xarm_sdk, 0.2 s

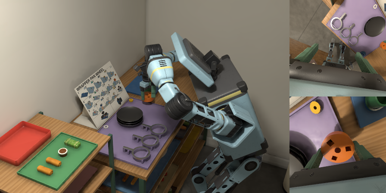R 409 -430 906, 0 1 -100, -68 -73 0, 87. L 425 76 1266, 0 0 -100, 0 -100 0, 110. Base. Camera 573 1596 2193, -6 -84 -54, -100 7 0
right.set_servo_cartesian([408.9, -429.6, 906.0, -179.8, 0.5, -42.8])
right.set_gripper_position(673)
left.set_servo_cartesian([425.3, 76.2, 1266.4, 179.9, -0.3, 0.0])
left.set_gripper_position(850)
base.move(0.0, 0.0, 0.0)

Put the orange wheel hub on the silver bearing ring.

right.set_servo_cartesian([403.2, -474.2, 937.8, -179.9, 0.4, -40.3])
right.set_gripper_position(596)
left.set_servo_cartesian([424.9, 76.4, 1266.0, 179.9, -0.3, 0.0])
base.move(-0.1, -0.2, 0.0)
